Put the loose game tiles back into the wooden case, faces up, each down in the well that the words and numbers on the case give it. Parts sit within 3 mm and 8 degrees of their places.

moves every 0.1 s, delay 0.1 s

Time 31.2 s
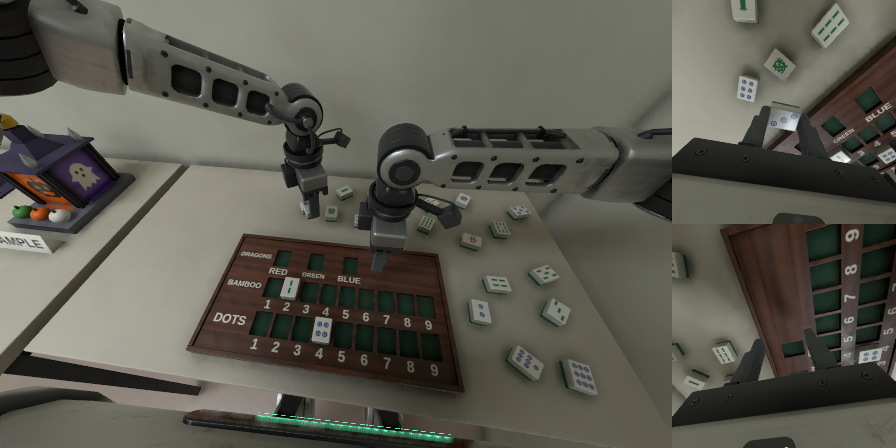C550 R522590312499600500486500401056e592530294 L486589339500600501536500407039e427503309 E505550

R551500516 L499500461500509500500e495489494
R551500516 L499500461500509500500
R551500516 L499500461499509500500
R551500517e522496476 L499500461499509500500
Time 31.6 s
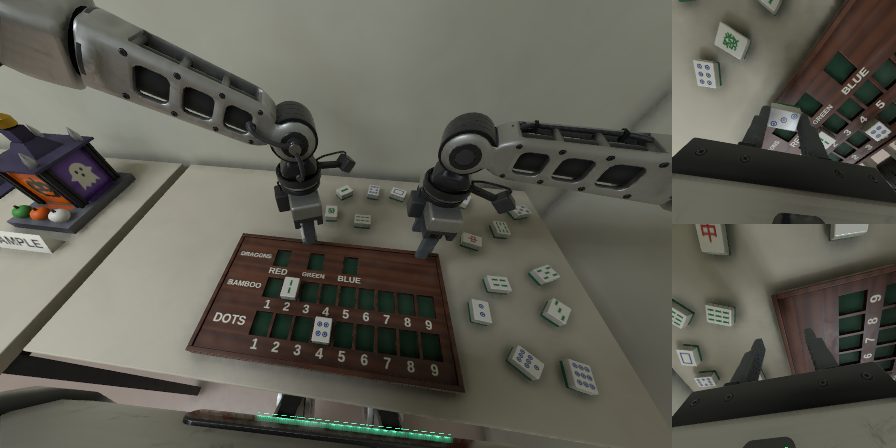C550 R547590320500600500487500401056e609529280 L485589320500600501521501402039e423497306 E505550

R551500517e519494478 L500500461500509500500
R551500516 L500500461500509500500
R551500516 L499500460499509500500
R551499517 L499500461499509500500e508492499
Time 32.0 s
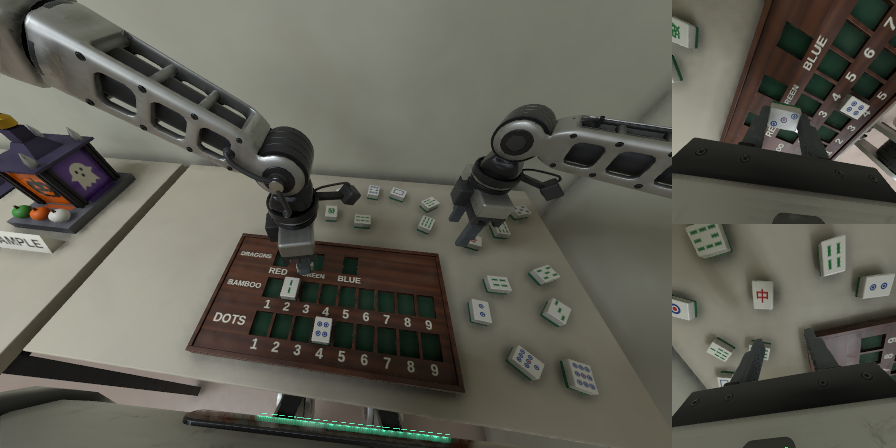C550 R569590326500600500486500401056e616527271 L484588303500600501508500400039e424494305 E505550

R551502516 L499501461500509500500
R548505515 L499503463500509500500
R543508514 L500506467500509500500
R533511511 L500508474499508500500
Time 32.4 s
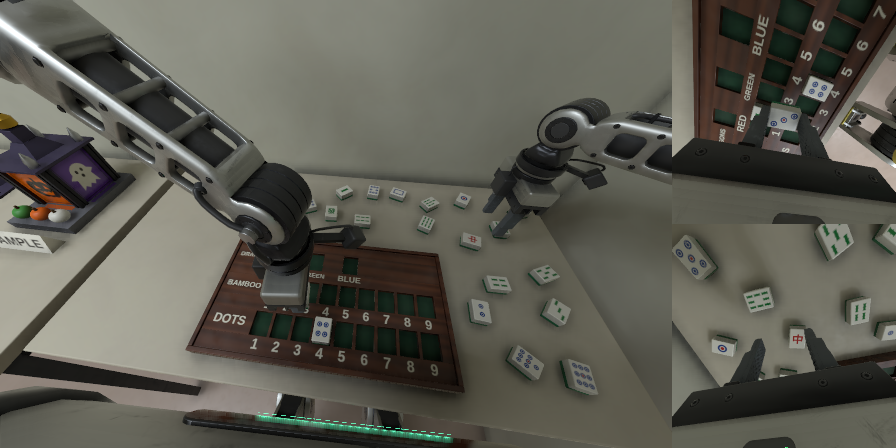C550 R590591333500600500486500401056e619528267 L484590287500600501494501400039e430493306 E505550

R522514507 L500510483499506500500
R512511504501499500500 L500508491500504500500
R504506502 L500504496
L500501499
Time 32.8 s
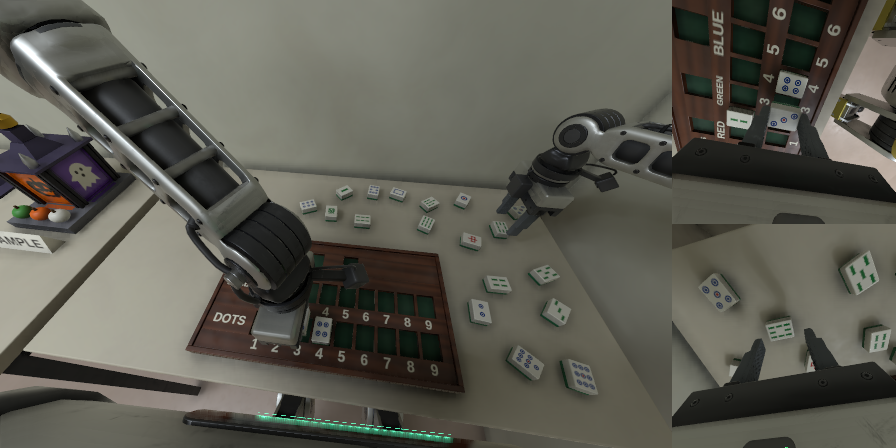C550 R599596336500600500487500401056e619530267 L484593280500600500486500401039e433495308 E505550

hold
hold
hold
R501506501 L500507500
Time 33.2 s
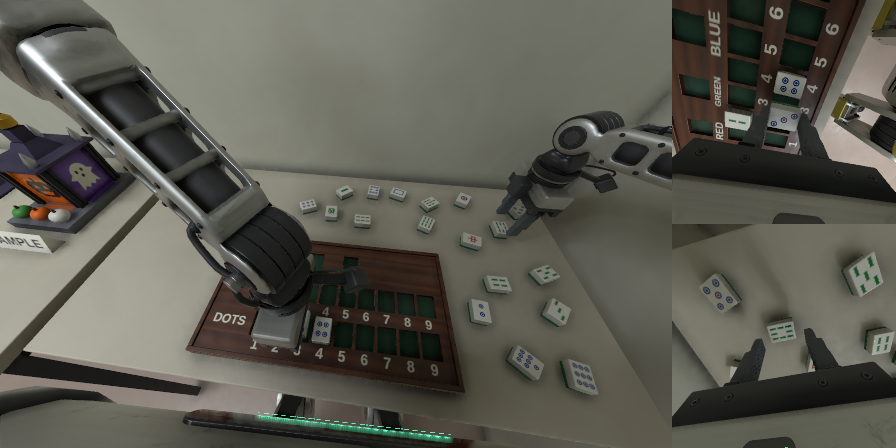C550 R599596336500600500487500401056e619530267 L484593280500600500486500401039e433495308 E505550

R503512502 L500514500
R503515501 L500515500e509509505
R501512501 L500512500
R500508500 L500509500
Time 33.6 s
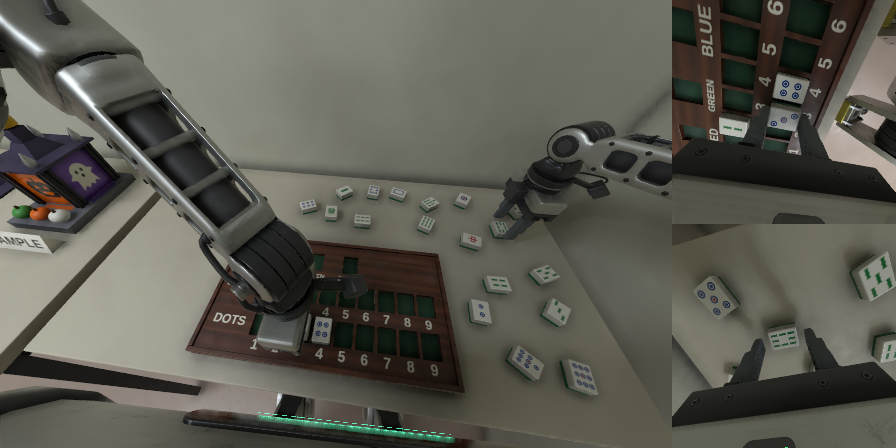C550 R600601336500600500487500401056e618532268 L484599280500600500486500401039e436498309 E505550

R500506500 L500506500
L500503500
hold
R500500500500500500474 L500501500500500501517
